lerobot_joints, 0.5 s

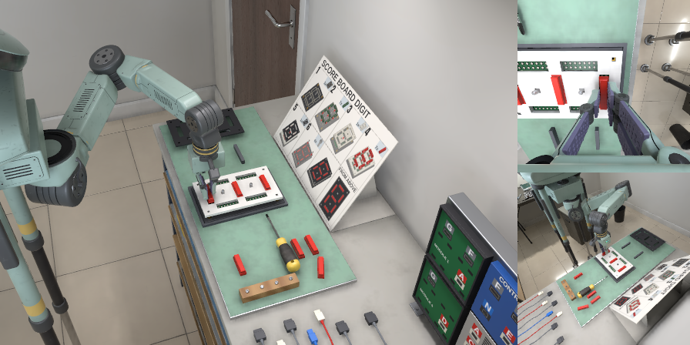R joints -62 105 76 128 71 95 23, 585 -18 72, 0 7 -100, -100 2 0, 11. Torso joints 618. Base. Camera 333 -1082 1115, 26 69 -67, 94 -34 0
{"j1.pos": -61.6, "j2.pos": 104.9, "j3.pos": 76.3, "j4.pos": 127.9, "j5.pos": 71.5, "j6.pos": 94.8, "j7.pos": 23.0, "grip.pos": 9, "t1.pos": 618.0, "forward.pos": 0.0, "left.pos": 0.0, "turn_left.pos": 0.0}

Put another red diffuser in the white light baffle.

{"j1.pos": -63.2, "j2.pos": 102.5, "j3.pos": 77.0, "j4.pos": 128.6, "j5.pos": 72.5, "j6.pos": 92.8, "j7.pos": 24.0, "grip.pos": 6, "t1.pos": 618.0, "forward.pos": -0.1, "left.pos": 0.0, "turn_left.pos": 0.0}
